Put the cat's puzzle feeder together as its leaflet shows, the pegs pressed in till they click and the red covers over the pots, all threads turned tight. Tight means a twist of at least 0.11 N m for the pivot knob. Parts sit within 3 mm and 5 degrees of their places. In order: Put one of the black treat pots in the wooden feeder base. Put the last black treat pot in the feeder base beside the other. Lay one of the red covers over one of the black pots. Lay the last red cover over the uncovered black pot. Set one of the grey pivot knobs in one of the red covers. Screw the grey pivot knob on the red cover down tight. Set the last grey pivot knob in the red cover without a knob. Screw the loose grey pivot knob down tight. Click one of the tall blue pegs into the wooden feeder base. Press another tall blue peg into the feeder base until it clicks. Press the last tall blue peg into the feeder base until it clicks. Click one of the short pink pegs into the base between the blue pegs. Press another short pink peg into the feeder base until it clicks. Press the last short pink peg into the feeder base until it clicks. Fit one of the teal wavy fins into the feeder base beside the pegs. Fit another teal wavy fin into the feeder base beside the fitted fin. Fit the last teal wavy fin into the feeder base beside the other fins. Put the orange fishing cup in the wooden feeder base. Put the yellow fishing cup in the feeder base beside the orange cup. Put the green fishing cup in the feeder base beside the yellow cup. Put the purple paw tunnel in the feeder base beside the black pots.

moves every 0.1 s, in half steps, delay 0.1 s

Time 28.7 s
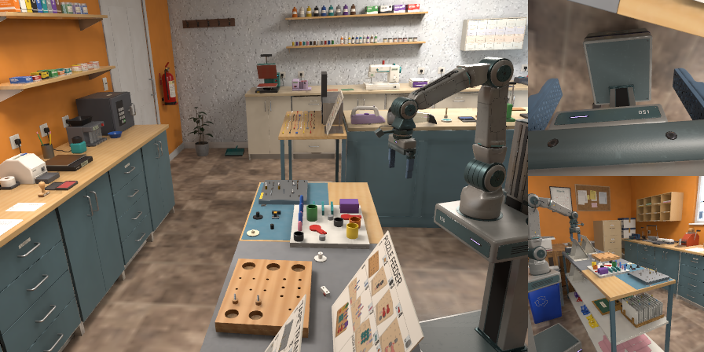C520 R619632609500600500479500598110e702548628

B501500478
B501500473
R501500502 B501500468
B501500463
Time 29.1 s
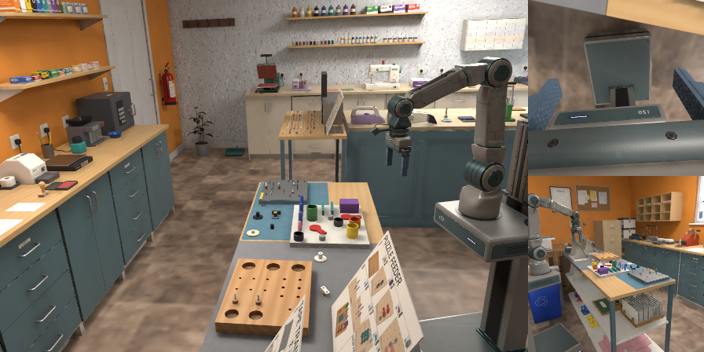C520 R617632618500600500487500599110e701548629

B501500457
B502500452
B502500448
R498500501 B502500444
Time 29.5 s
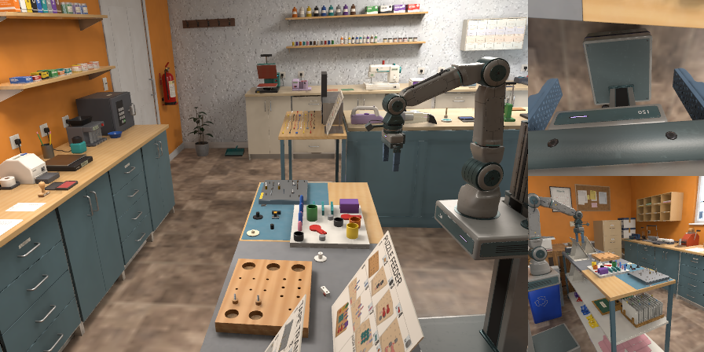C520 R615632632500600500501500600110e700548632

B502500439
B503500434
B503500431
B503500428
